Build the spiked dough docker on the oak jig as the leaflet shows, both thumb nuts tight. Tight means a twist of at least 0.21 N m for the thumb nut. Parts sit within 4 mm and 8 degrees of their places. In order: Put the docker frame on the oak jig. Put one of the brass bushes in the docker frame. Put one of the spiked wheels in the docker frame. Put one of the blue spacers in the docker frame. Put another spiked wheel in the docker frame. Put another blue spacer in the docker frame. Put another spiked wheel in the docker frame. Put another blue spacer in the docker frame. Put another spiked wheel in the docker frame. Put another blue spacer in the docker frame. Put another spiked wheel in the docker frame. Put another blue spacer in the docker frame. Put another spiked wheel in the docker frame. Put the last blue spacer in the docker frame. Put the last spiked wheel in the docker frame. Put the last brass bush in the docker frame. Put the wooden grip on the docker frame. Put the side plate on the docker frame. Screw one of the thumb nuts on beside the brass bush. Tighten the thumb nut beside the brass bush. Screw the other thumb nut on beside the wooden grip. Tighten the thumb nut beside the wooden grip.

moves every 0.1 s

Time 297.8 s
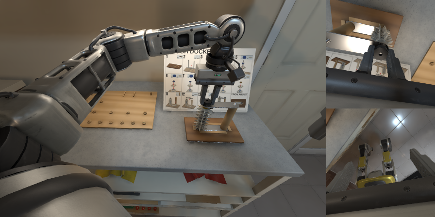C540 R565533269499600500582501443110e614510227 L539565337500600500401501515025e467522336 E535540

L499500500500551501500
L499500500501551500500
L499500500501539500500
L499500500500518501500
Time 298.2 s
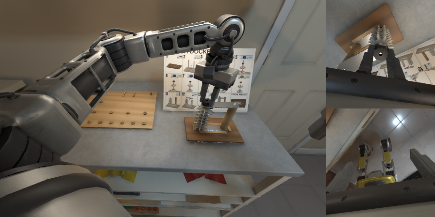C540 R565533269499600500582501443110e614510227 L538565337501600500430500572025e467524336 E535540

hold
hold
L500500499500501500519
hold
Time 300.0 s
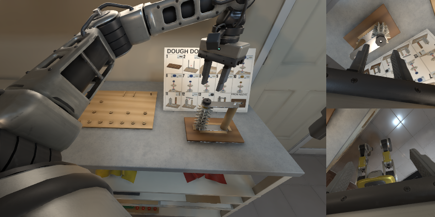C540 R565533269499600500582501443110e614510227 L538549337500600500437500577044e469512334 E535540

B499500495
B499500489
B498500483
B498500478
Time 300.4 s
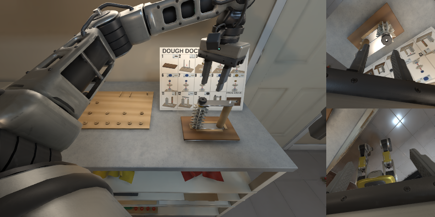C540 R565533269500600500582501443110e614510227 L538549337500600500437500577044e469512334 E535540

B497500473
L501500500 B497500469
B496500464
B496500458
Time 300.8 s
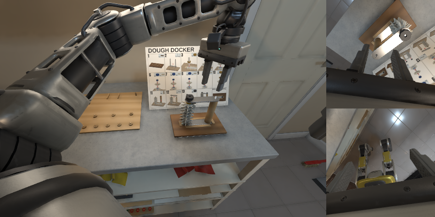C540 R565533269499600500582501443110e614510229 L539549337500600500437500577044e467512334 E535540

R500500499 B495500454
L500500499500501500500 B495501450
B495501445
R500500500 L500500500 B494500441
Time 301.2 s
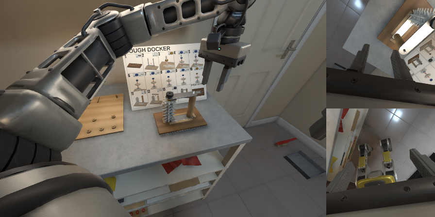C540 R565533269500600500582501443110e614510229 L539549337500600500437500578044e467512333 E535540

R501500500 B493500438
B493500434
B493501431
R500500500 B493501428
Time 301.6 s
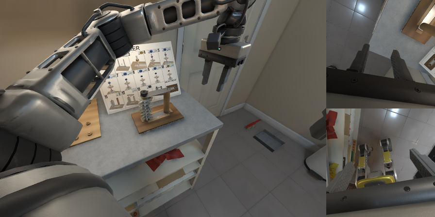C540 R565533269499600500582501443110e614510226 L539549337500600500437500578044e469512334 E535540

B493500426
B492500423
B492501421
B492501420
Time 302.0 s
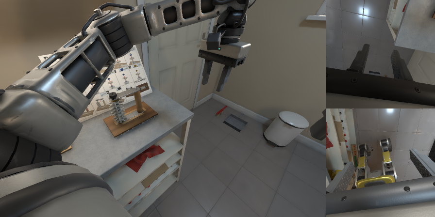C540 R565533269499600500582501443110e614510226 L539549337500600500437500578044e469512334 E535540

L500500500 B492501419
B491500417
B491500416
B491501416
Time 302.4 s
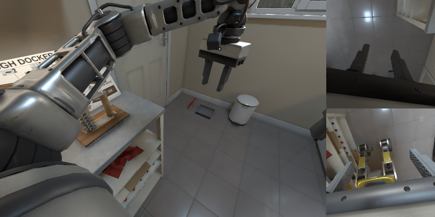C540 R565533269499600500582501443110e614510231 L539549337500600500437500578044e466512333 E535540

B492501416
B492501417
B492501418
B491500419
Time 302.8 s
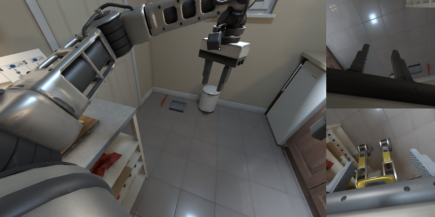C540 R565533269499600500582501443110e614510230 L539549337500600500437500578044e466512333 E535540

B492500420
B492501421
B492501423
B492500426
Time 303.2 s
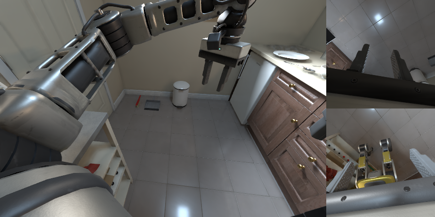C540 R565533269499600500582501443110e614510230 L539549337500600500437500578044e466512333 E535540

B493500429
B493501432
B493501435
B494500439
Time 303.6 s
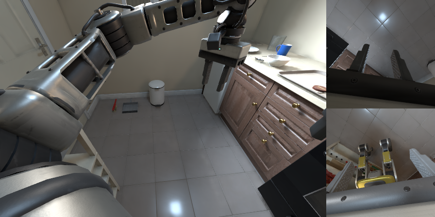C540 R565533269499600500582501443110e614510229 L539549337500600500437500578044e467512333 E535540

B495500443
B495500447
B495500451
L499499500 B495500455
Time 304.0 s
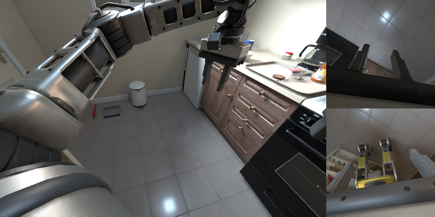C540 R565533269499600500582501443110e614510229 L539549337500600500437500578044e467512334 E535540

B496500459
B496500464
B497500470
L499500500 B497501475
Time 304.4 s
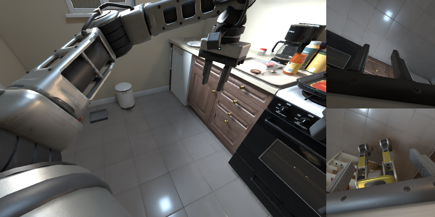C540 R565533269499600500582501443110e614510228 L539548337500600500437500578044e468512334 E535540

R499500501 B498501480
R499500501 B499500485
L499500501 B499499490
hold
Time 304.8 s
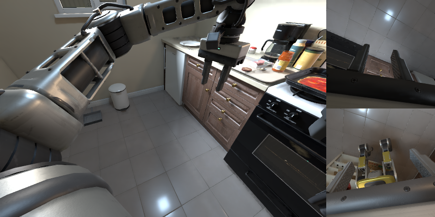C540 R565533269499600500582501443110e614510227 L538549337500600500437500578044e468512334 E535540

L500500500 B500500502
B500501509
B500500515
B500500522
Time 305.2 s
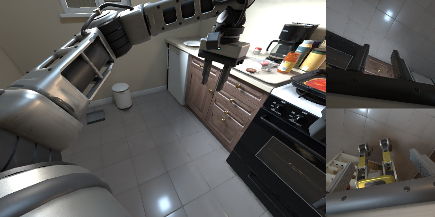C540 R565533269500600500582501443110e614510226 L538549337500600500437500578044e470512334 E535540

R500500500 L499500500500499500500 B500500528
B500500534
R499500501 B500500541
B500500547
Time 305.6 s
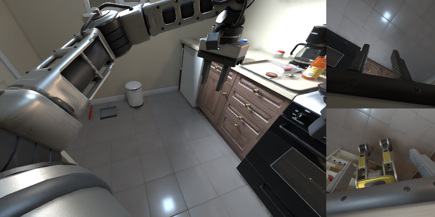C540 R565533269499600500582501443110e614510225 L538549337500600500437500577044e470512335 E535540

B500500552
B500500557
B500500562
L499500500 B500500566
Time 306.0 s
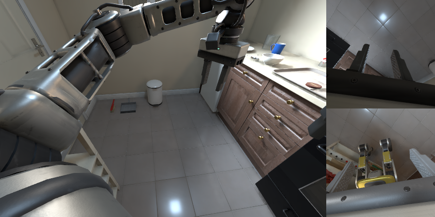C540 R565533269499600500582501443110e614510224 L538549337500600500437500577044e471512335 E535540

B499500570
B499500573
B500500576
B500500578
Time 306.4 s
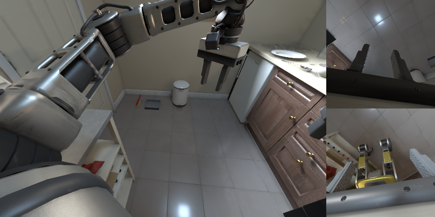C540 R565533269499600500582501443110e614510223 L538549337500600500437500577044e472512335 E535540

R500500501 B500500580
B500500581
B500500582
B500500582
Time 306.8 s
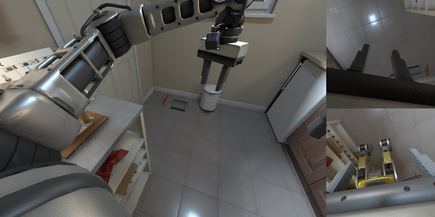C540 R565533270499600500582501443110e614510227 L538549337500600500437500577044e468512334 E535540

B500500582
B500500581
B500500579
B500500577
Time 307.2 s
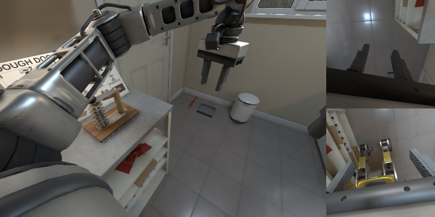C540 R565533270499600500582501443110e614510227 L538549337500600500437500577044e468512334 E535540

B500500574
B500500571
B500500567
B499500563
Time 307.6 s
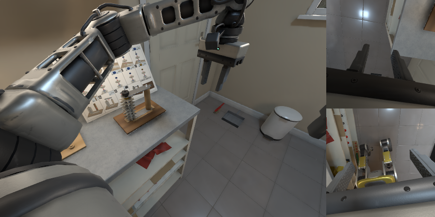C540 R565533270499600500582500443110e614510227 L538549337500600500437500577044e468512334 E535540

B499500559
B500500554
B500500548
B500500542
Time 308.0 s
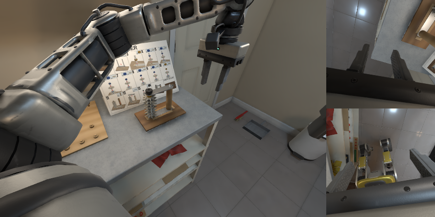C540 R565533270500600500582500443110e614510225 L538549337500600500437500577044e470512334 E535540

R500500499 B500500537
L501500500 B500500531
B500500524
B500500517
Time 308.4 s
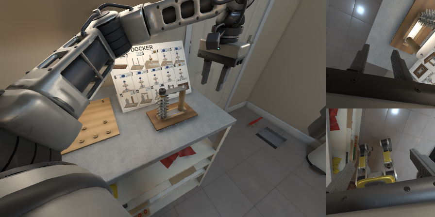C540 R565533269500600500582500443110e614510226 L538549338500600500437500577044e469512334 E535540

R501500499 L501500499 B500500511
hold
hold
hold
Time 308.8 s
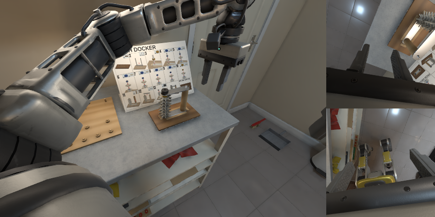C540 R565533269499600500582501443110e614510227 L538549337500600500437500577044e469512334 E535540

hold
hold
L490503500500496500500e488497501
L478506500500492500500e475495502
L466511501500488500500e464500503
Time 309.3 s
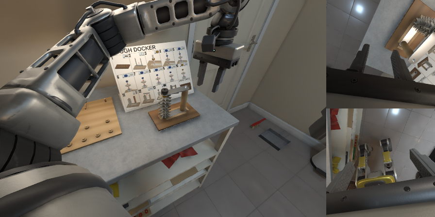C540 R565533269499600500582501443110e614510227 L534550337500600500432500573044e463511334 E535540

L458517501500485500500
L454520501500484500500
L453521501499483500500
L453521501499483500500
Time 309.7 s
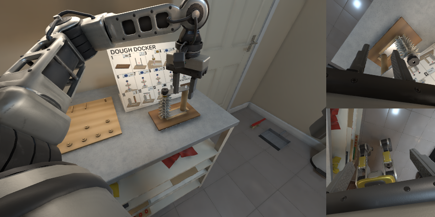C540 R565533269499600500582501443110e614510227 L514558338501600500416500554044e443516335 E535540

L452521501500483501500
L452520501500483501500
L452519501500483500500
L451518501500482500500
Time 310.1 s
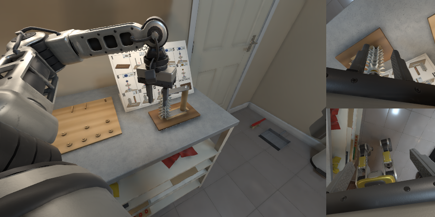C540 R565533269499600500582501443110e614510227 L492567338501600500405500530044e421523328 E535540

L451517502499482501500
L451516502499483501500
L451516502500483500500
L451515502500482500500
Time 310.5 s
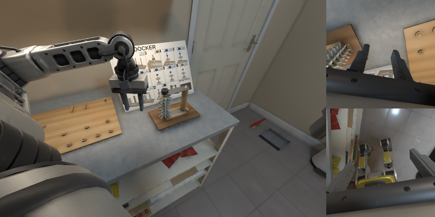C540 R565533269499600500582501443110e614510227 L470575339501600500400501503044e403529315 E535540

L450514502500482501500
L450513503500483501500
L450512503500483500500
L449510503500482500500
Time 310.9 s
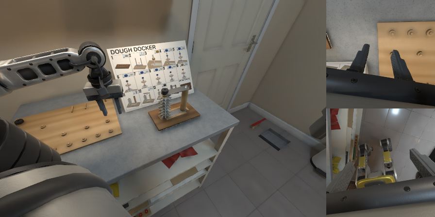C540 R565533269499600500582501443110e614510227 L448581340501600500403501476044e390533297 E535540

L449509503500482501500e484508463
L450509504500482501500e489509469
L450509503500482500500
L449508503500482500500
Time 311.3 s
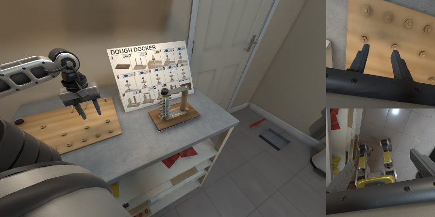C540 R565533269499600500582501443110e614510227 L425585341500600500413500450044e384536281 E535540

L449506503500482501500
L449505503500483501500e497505482
L449504503500483500500
L449504503500482500500
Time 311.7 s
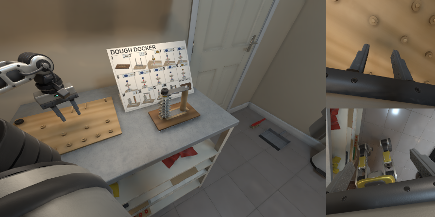C540 R565533269499600500582501443110e614510227 L405587342500600500428500431044e383537273 E535540

L449504502500482501500
L449503502500482501500e500502497
L448502503500482500500e500502501
L448501503500482500500e501501504
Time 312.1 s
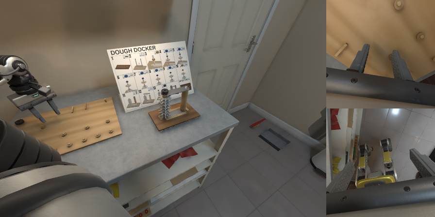C540 R565533269499600500582501443110e614510227 L382589343501600500450500413044e382537271 E535540

L449500503500483501500
L449500503500483501500
L449501503500482501500
L451501503501483501500
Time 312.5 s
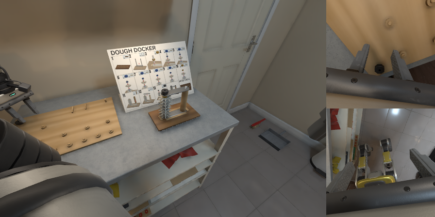C540 R565533269500600500582501443110e614510227 L356590344501600499479500402044e383536278 E535540

L455502503501485501500
L467505502500489501500
L479507503500493501500
L490505502500496501500
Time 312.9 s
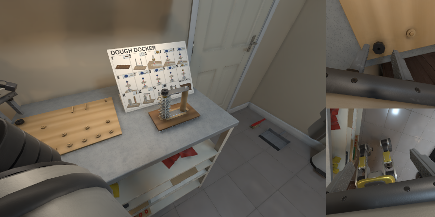C540 R565533269499600500582501443110e614510226 L341592344501600500497500400044e387535289 E535540

L497502501
hold
hold
L499508501500501500493e502507502
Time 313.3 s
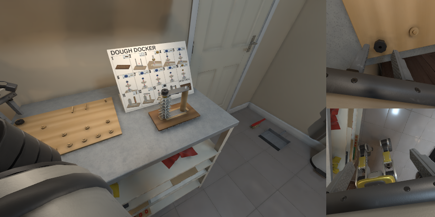C540 R565533269499600500582501443110e614510227 L340592344500600500498500400044e387535290 E535540

L498517501e503509505
L499518501
L499515500
L500508500
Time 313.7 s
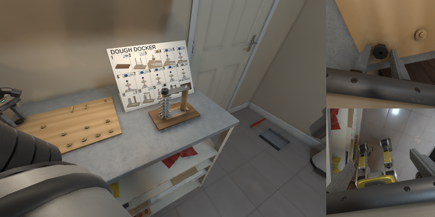C540 R565532269499600500582501443110e614510227 L339599344500600500497500400037e388537292 E535540

L500502501
hold
hold
L500500500500500500480
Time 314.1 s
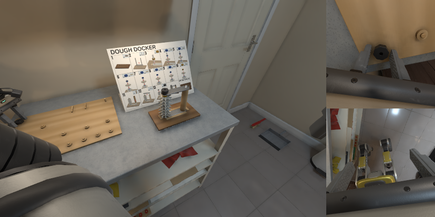C540 R565533269500600500582501443110e614510227 L339599345500600500497500400037e388537292 E535540

hold
hold
hold
L501499500
L505492501500500500490
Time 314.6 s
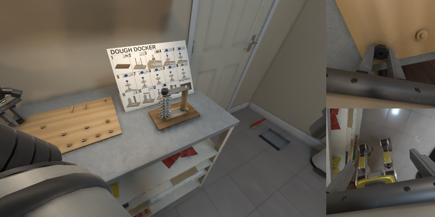C540 R565533269500600500582501443110e614510227 L340599345500600500497500400025e388537292 E535540

L512485502
L527485504
L541489507500499500500
L550494509e495503479
